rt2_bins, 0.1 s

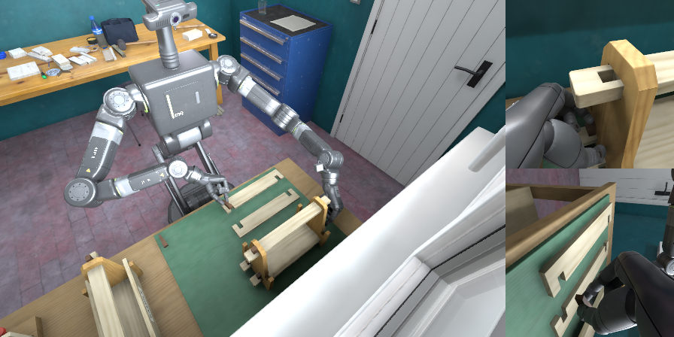R 422 -54 80, 76 1 -65, -12 99 -12, 0, tips 15 35 124, 16 55 126, 6 45 63, -10 41 56, -22 42 51. L 698 180 92, 1 -60 -80, -100 -1 0, 20, tips 15 -22 125, 15 -71 126, 6 -44 74, -10 -40 66, -22 -39 59. Base. Camera 908 -284 880, -52 39 -75, 59 81 1

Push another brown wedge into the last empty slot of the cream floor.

0 137 141 137 120 115 140 255 128 128 128 128 128 128 128 128 128 128 128 128 128 128 128 125 131 134 125 133 128 203 128 128 128 128 128 128 128 128 128 128 128 128 128 128 128 128 128 128
